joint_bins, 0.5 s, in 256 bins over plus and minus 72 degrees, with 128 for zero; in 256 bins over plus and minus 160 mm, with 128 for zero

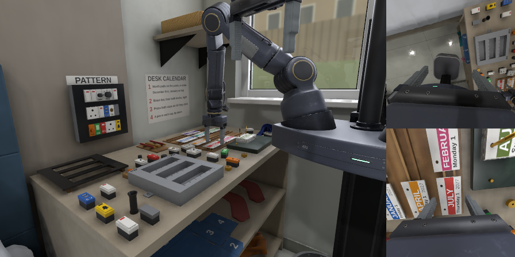R joints 30 40 -56 117 60 31 39, 162 -523 818, 0 0 -100, -30 96 0, 72. L joints -42 36 -5 73 -13 84 41, 444 -34 1147, 0 0 -100, 0 -100 0, 110. Torso joints 552. Base. Camera 777 249 1093, -53 -82 -21, -84 54 -3

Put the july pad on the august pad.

131 130 131 127 131 127 127 167 128 128 128 128 128 128 128 255 128 128 128 128
